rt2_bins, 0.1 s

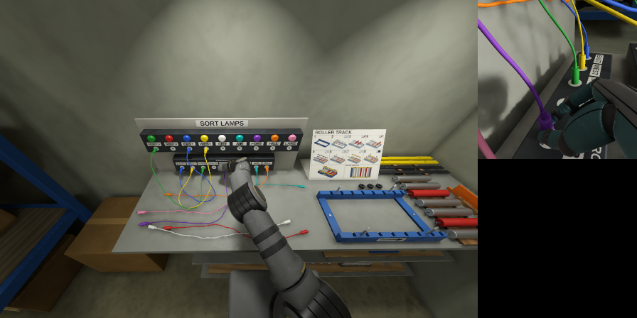R 670 243 90, 68 -1 -73, 1 100 0, 2, tips 15 30 105, 17 51 106, 5 38 53. Base. Head 0 42. Camera 21 160 741, 75 0 -66, 0 -100 0

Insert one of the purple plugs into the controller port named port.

0 127 129 128 128 129 128 244 128 127 128 128 129 128 128 128 128 128 128 128 128 128
